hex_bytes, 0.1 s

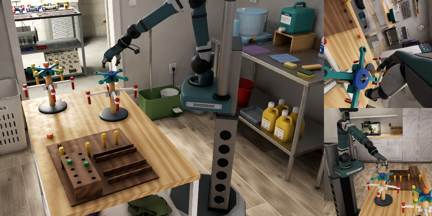R -282 666 1808, -22 89 40, -88 0 -48, 38, tips 15 11 124, 15 83 126, 7 44 74. Base. Camera 978, 0 46 89, 100 0 0

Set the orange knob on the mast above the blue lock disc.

8258C97E57CA7E27BAA108008108018008008008008007F2800800800
